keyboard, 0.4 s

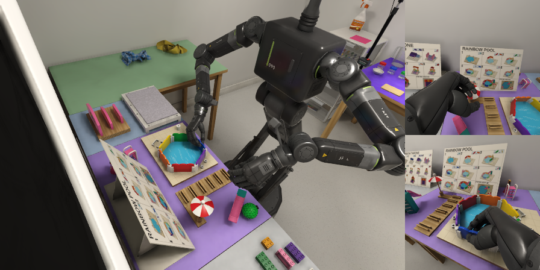R 53 824 786, 35 77 -53, -78 -7 -62, 3, tips 15 37 124, 21 56 125, 4 54 125, -12 54 121, -27 51 109. L 154 620 477, -49 76 42, 65 0 76, 18, tips 15 -30 125, 21 -63 125, 4 -63 126, -12 -63 122, -27 -65 109. Base. Camera 884, 5 70 71, 100 -8 0

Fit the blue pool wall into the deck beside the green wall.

R> z6 thumb 0 -5 0 index 0 5 0 middle 0 5 0 ring 0 4 0 little 0 2 0 L> x1
